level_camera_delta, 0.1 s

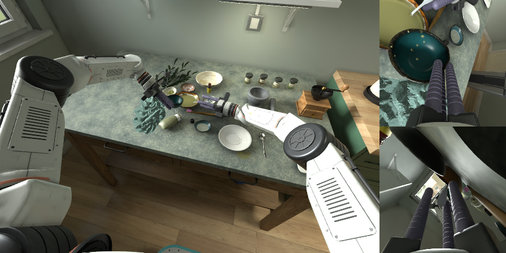R 64 599 689, -85 11 51, 10 99 -6, 40. L -90 570 623, 67 68 -30, 37 -65 -66, 10. Camera 650, 0 76 65, 100 0 0

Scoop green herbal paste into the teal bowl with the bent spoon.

R500500500 L500499500500500500490
